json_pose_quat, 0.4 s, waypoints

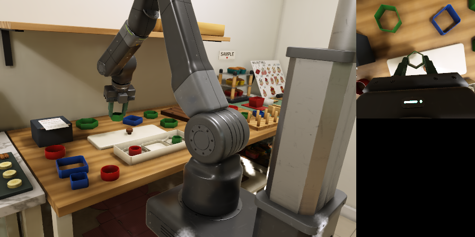R 609 -44 956, 34 -7 -94, -20 -98 0, 44. Base. Camera -305 473 1270, 70 -65 -30, -67 -74 6
{"arm": {"position": [0.609, -0.044, 0.956], "rotation": [0.019, 0.980, -0.101, 0.173], "gripper": 0.044}, "base": [0.000, 0.000, 0.000]}

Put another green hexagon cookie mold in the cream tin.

{"arm": {"position": [0.489, -0.127, 0.965], "rotation": [0.009, 0.984, -0.048, 0.174], "gripper": 0.040}}
